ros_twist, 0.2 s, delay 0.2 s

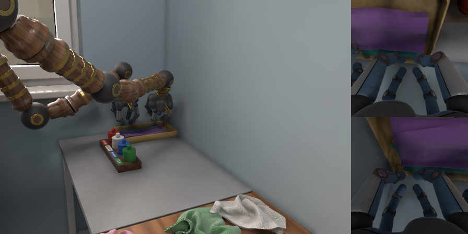R 890 204 865, 25 52 -81, -57 76 31, 32, tips 0 -26 179, 26 0 179, 0 26 179, -25 0 179. L 720 246 865, 21 29 -93, -82 -48 -33, 30, tips 0 25 179, 25 0 179, 0 -25 179, -25 0 179. Base. Camera -47 -1023 1341, 63 72 -30, 76 -65 3

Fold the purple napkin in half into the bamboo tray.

right_twist: {linear: {x: -0.013, y: -0.036, z: 0.048}, angular: {x: -0.07, y: 0.02, z: 0.00}}
right_gripper: {position: 0.033}
right_thumb: {thumb_x: 0.000, thumb_y: 0.000, thumb_z: 0.000}
right_index: {index_x: 0.000, index_y: 0.000, index_z: 0.000}
right_middle: {middle_x: 0.000, middle_y: 0.000, middle_z: 0.000}
right_ring: {ring_x: 0.000, ring_y: 0.000, ring_z: 0.000}
left_twist: {linear: {x: -0.011, y: -0.034, z: 0.049}, angular: {x: -0.10, y: -0.13, z: -0.02}}
left_gripper: {position: 0.030}
left_thumb: {thumb_x: 0.000, thumb_y: 0.000, thumb_z: 0.000}
left_index: {index_x: 0.000, index_y: 0.000, index_z: 0.000}
left_middle: {middle_x: 0.000, middle_y: 0.000, middle_z: 0.000}
left_ring: {ring_x: 0.000, ring_y: 0.000, ring_z: 0.000}
cmd_vel: {linear: {x: 0.000, y: 0.000}, angular: {z: 0.00}}
